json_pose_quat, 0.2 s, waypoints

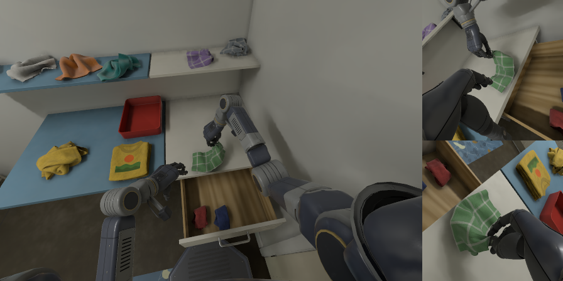R 573 -127 865, 16 -27 -95, -15 94 -29, 0, tips 14 57 118, 21 67 125, 5 39 121, -13 52 122, -28 54 109. L 370 68 909, 14 -11 -98, -76 63 -18, 96, tips 15 12 123, 21 -102 125, 4 -106 126, -12 -107 121, -28 -103 103. Base. Head -10 52. Camera 107 -22 1491, 61 -10 -79, -17 -98 -1
{"right": {"position": [0.573, -0.127, 0.865], "rotation": [0.069, -0.084, 0.984, -0.144], "gripper": 0.000, "thumb": [0.014, 0.057, 0.118], "index": [0.021, 0.067, 0.125], "middle": [0.005, 0.039, 0.121], "ring": [-0.013, 0.052, 0.122], "little": [-0.028, 0.054, 0.109]}, "left": {"position": [0.370, 0.068, 0.909], "rotation": [0.038, -0.423, 0.902, -0.080], "gripper": 0.096, "thumb": [0.015, 0.012, 0.123], "index": [0.021, -0.102, 0.125], "middle": [0.004, -0.106, 0.126], "ring": [-0.012, -0.107, 0.121], "little": [-0.028, -0.103, 0.103]}, "base": [0.000, 0.000, 0.000], "head": [-0.174, 0.906]}

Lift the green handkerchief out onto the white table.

{"right": {"position": [0.576, -0.135, 0.859], "rotation": [0.070, -0.080, 0.982, -0.153], "thumb": [0.020, 0.079, 0.103], "index": [0.020, 0.047, 0.118], "middle": [0.006, 0.035, 0.119], "little": [-0.027, 0.054, 0.109]}, "left": {"position": [0.370, 0.069, 0.908], "rotation": [0.040, -0.422, 0.902, -0.080], "index": [0.021, -0.105, 0.124], "ring": [-0.012, -0.106, 0.121], "little": [-0.027, -0.104, 0.103]}, "base": [0.001, 0.000, 0.000]}
